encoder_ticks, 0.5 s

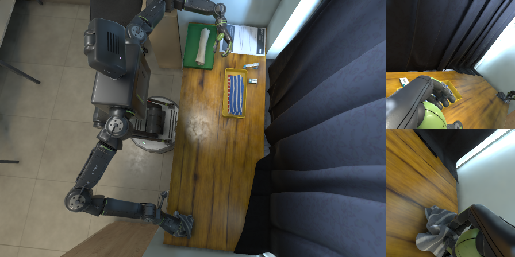R joints 86 115 -111 105 -138 29 -142, 289 -654 815, 3 -29 -96, 93 -34 13, 0, tips 17 45 121, 21 58 125, 4 57 125, -13 53 122, -28 55 110. L joints 55 68 -60 78 154 -68 -13, 462 276 955, -39 -85 -35, -91 42 0, 34, tips 15 -22 124, 21 -71 125, 4 -72 125, -13 -72 122, -28 -74 109. Torso joints 356. Base. Camera 367 -360 1922, -2 20 -98, 100 8 0
3028,3360,781,3244,479,2378,428,0,17,45,121,21,58,125,4,57,125,-13,53,122,-28,55,110,2669,2824,1361,2936,3797,1276,1898,34,15,-22,124,21,-71,125,4,-72,125,-13,-72,122,-28,-74,109,356,0,0,2048

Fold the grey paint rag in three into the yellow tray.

2959,3385,994,3313,663,2512,301,0,17,57,116,20,47,121,5,52,123,-13,52,122,-28,54,110,2672,2825,1356,2936,3800,1277,1897,34,15,-22,124,21,-71,125,4,-71,125,-13,-71,122,-28,-74,109,356,0,0,2048
